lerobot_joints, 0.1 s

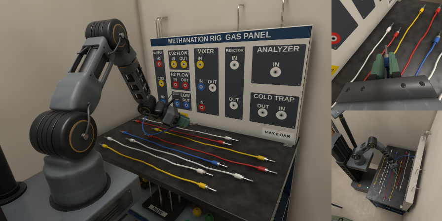R joints -13 41 112 84 -51 150, 562 -35 105, 52 -68 -52, -80 -60 -2, 14. Torso joints 512. Base. Camera -157 -483 485, 74 57 -35, 58 -81 -10
{"j1.pos": -12.9, "j2.pos": 41.1, "j3.pos": 112.3, "j4.pos": 83.9, "j5.pos": -51.3, "j6.pos": 149.7, "grip.pos": 15, "t1.pos": 512.3, "forward.pos": 0.0, "left.pos": 0.0, "turn_left.pos": 0.0}

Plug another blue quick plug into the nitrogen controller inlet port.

{"j1.pos": -16.0, "j2.pos": 39.8, "j3.pos": 113.4, "j4.pos": 78.5, "j5.pos": -48.7, "j6.pos": 149.9, "grip.pos": 0, "t1.pos": 512.2, "forward.pos": 0.0, "left.pos": 0.0, "turn_left.pos": 0.0}
